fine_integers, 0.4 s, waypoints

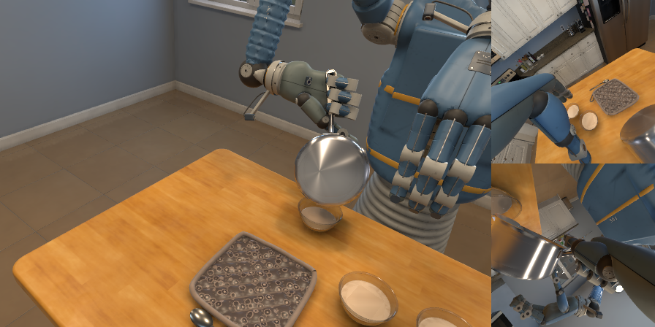R 578 -170 318, 54 79 28, -75 61 -26, 0, tips 109 152 125, 40 74 99, 9 73 91, -22 67 79. L 714 -3 302, 0 0 -100, -100 0 0, 154, tips 26 17 196, 37 -167 198, 7 -168 200, -22 -169 194. Camera 1306 8 609, -71 -44 -55, -57 82 9
57787,-16963,31782,-7653,10643,5896,0,10900,15177,12513,4043,7402,9851,874,7263,9109,-2197,6707,7948,71357,-289,30154,-22206,22220,60,15360,2644,1729,19639,3710,-16705,19850,707,-16767,19956,-2206,-16856,19366

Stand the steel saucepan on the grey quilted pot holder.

58711,-15579,32385,-8315,10691,5330,0,10565,15280,12733,4053,7513,9652,899,7413,8921,-2205,6863,7789,71345,-219,30166,-22209,22221,25,15360,2644,1729,19639,3710,-16705,19850,707,-16767,19956,-2206,-16856,19366
